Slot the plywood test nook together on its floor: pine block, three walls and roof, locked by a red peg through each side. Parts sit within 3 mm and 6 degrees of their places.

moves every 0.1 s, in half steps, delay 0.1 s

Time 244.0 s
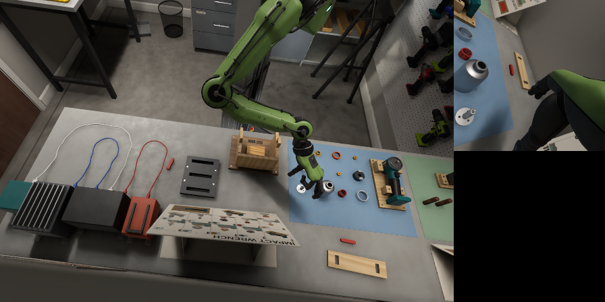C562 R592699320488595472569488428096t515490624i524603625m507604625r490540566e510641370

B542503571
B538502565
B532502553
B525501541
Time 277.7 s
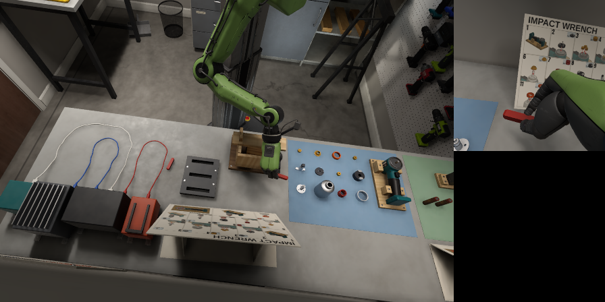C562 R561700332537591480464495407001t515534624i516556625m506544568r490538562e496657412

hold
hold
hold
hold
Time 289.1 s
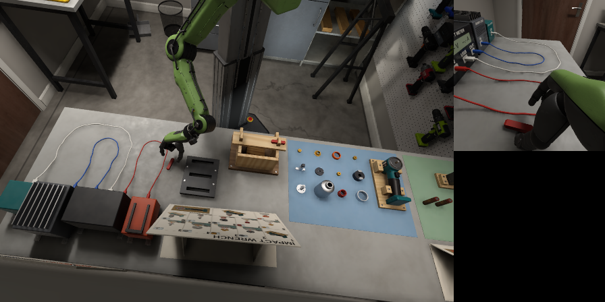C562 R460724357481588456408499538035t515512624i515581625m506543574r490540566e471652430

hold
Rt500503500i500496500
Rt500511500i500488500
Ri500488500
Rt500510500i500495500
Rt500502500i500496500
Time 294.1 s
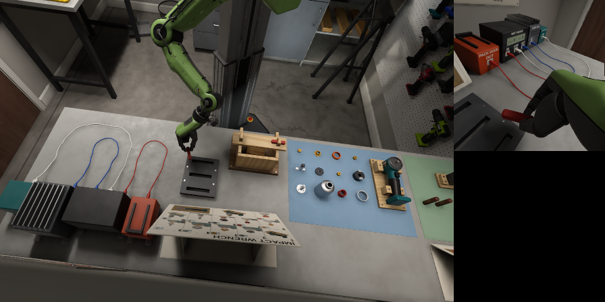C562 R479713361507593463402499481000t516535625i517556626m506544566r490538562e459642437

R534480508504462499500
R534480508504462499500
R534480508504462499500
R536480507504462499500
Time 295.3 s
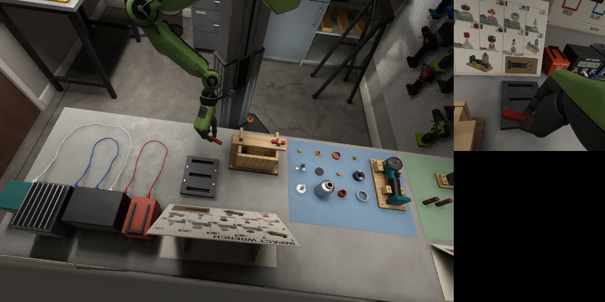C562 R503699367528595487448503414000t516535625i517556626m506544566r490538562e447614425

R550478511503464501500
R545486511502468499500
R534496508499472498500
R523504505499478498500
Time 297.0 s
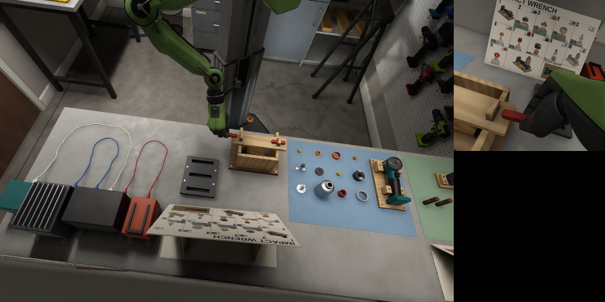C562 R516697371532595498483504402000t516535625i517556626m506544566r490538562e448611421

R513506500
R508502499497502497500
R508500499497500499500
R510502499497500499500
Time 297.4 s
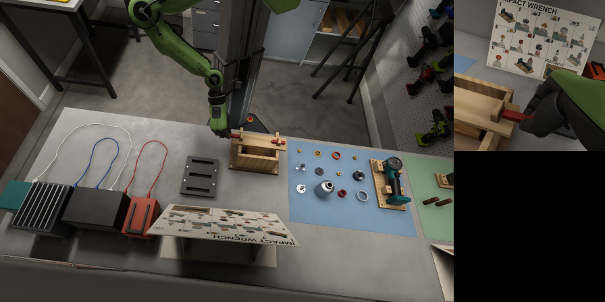C562 R518698370535594496481503402000t516535625i517556626m506544566r490538562e448618427

R513502500497500497500
R515502500497500497500
R517500501497500497500
R518500498496500495500
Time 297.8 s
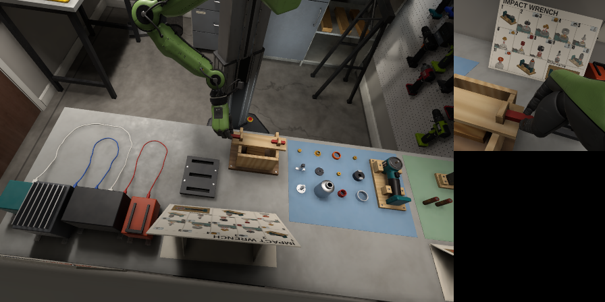C562 R521699370537593494482501402000t516535625i517556626m506544566r490538562e449623431

R520502498496500495500
R518502498497500497500
R519502500497502499500
R518500498497502499500
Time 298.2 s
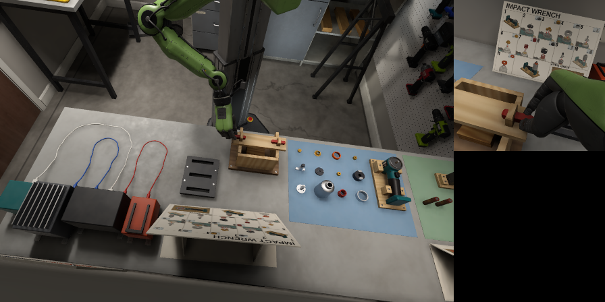C562 R525699370539592492482499402000t516535625i517556626m506544566r490538562e451630436

R513500500
hold
hold
hold
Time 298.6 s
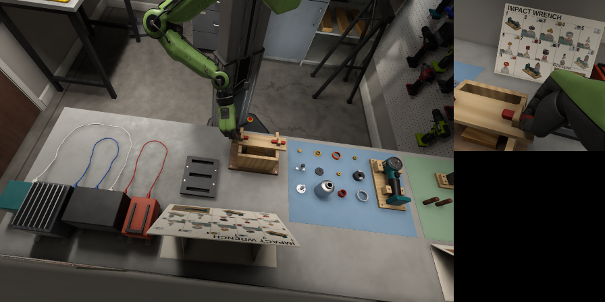C562 R527699370540591490481498402000t516535625i517556626m506544566r490538562e454635439

Rt500507498i501493497r500499501
R500500500t500501500i500499500r500500499
Rt500498500i500501500r500501500
Rt500497500i500502500r500501500
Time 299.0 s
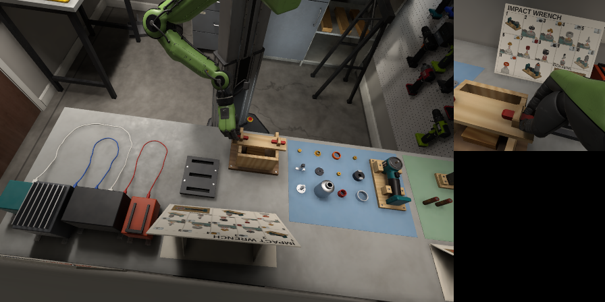C562 R527699370540591490481498402002t516534625i517558626m506544566r490537562e454635439

Rt500496500i500503500
Rt500493500i499509500m500500502r500500501
Rt500485499i499513499m500500505r500501502
Rt499485499m500500505r500502503
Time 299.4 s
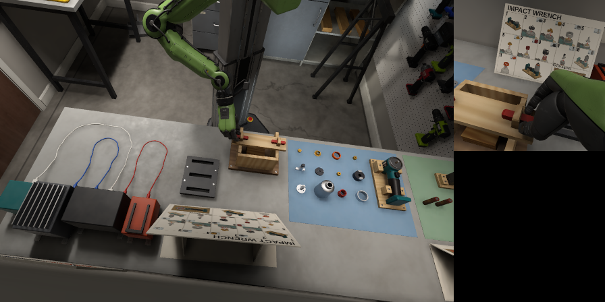C562 R527699370540591490481498402010t516529625i516564626m506544567r490538563e454635439

Rt499490499i499506500m500500505
Rt499500500r500501502
Rt500504500m500500502
hold
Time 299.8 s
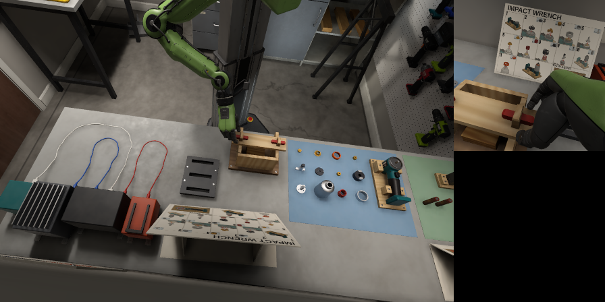C562 R527699370540591490481498402025t515518624i515573626m506543573r490540566e454635439

hold
R502498499m500500501
R500488500
R500470500
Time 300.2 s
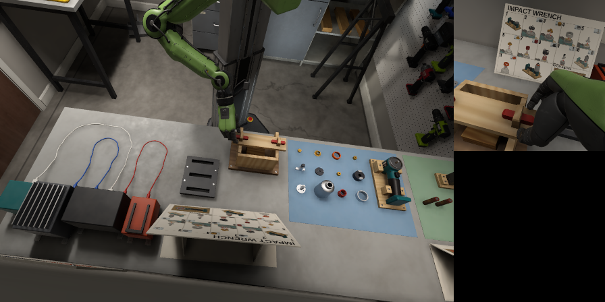C562 R527699370540591490481498402022t515521624i515573626m506543574r490540566e454635439

R500458500
R500456500502500499500
R501454508504504501500
R502450518505508503500
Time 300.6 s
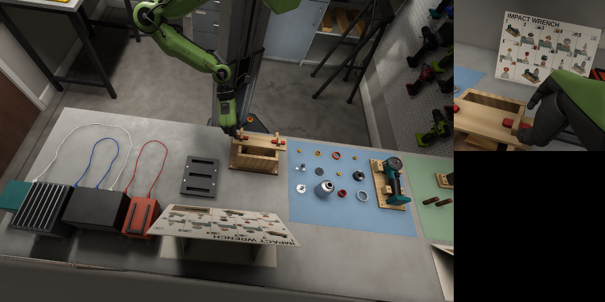C562 R527690370540591491480499402022t515521624i515573626m506543574r490540566e450624430

R506454532507510502500
R506468546510508499500
R506484551512506498500
R504496545510500499500
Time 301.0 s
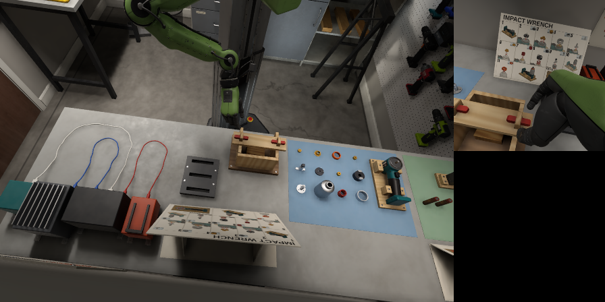C562 R528682377539592494474505403022t515521624i515573626m506543574r490540566e449609417

R502502531508498499500
R500504515
R501502504
hold
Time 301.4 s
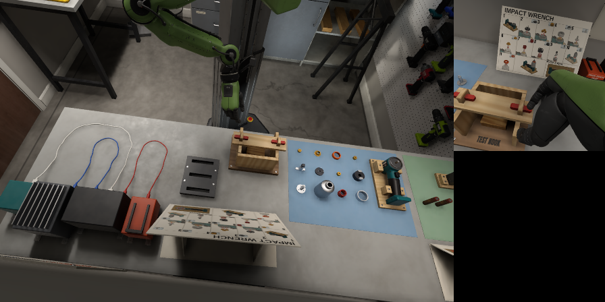C562 R528683383540592499475509404022t515521624i515573626m506543574r490540566e449606415

hold
hold
hold
hold
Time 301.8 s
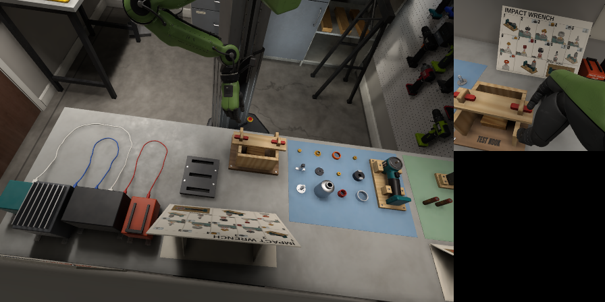C562 R529683383540592499475510404022t515521624i515573626m506543574r490540566e449606415

hold
hold
hold
hold
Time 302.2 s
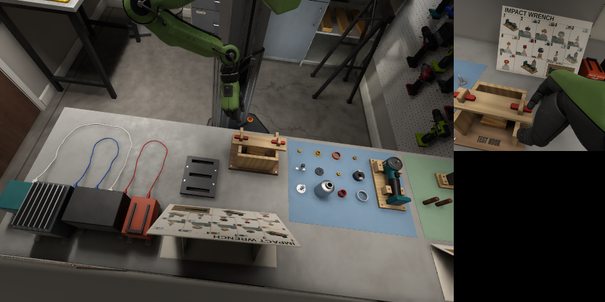C562 R529683383540592499475510404022t515521624i515573626m506543574r490540566e449606415

done
